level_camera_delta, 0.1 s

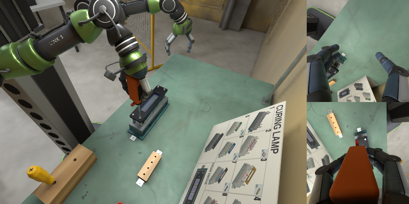R -51 364 367, 2 100 1, -73 1 68, 36, tips 0 -27 145, 12 26 146, -12 26 145. L 130 415 725, -2 100 -1, 99 2 17, 87, tips 0 53 146, 12 -52 147, -12 -51 146. Base. Camera 622, 0 74 67, 100 -1 0

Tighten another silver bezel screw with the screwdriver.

R500506500500500500485t500522493i500482495m500482494 L500500500500500500501t500500500i500500500m500500500 B500500500
